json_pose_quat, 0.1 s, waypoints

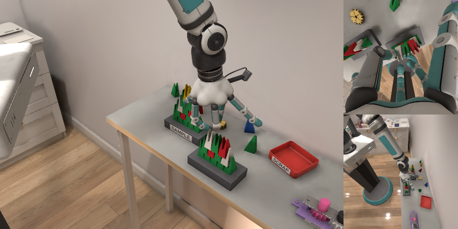R 590 108 164, 14 2 -99, -72 -68 -12, 30, tips 0 -23 146, 109 -35 132, 14 19 146, -14 19 146, -113 -37 129. Base. Camera 352 -503 652, 16 80 -58, 98 -20 -2
{"arm": {"position": [0.590, 0.108, 0.164], "rotation": [0.038, -0.914, 0.399, -0.062], "gripper": 0.030, "thumb": [0.000, -0.023, 0.146], "index": [0.109, -0.035, 0.132], "middle": [0.014, 0.019, 0.146], "ring": [-0.014, 0.019, 0.146], "little": [-0.113, -0.037, 0.129]}, "base": [0.000, 0.000, 0.000]}

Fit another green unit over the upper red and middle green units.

{"arm": {"position": [0.617, 0.109, 0.190], "rotation": [0.027, -0.990, 0.116, -0.073], "gripper": 0.031, "index": [0.113, -0.037, 0.129], "ring": [-0.014, 0.018, 0.147], "little": [-0.112, -0.036, 0.130]}}
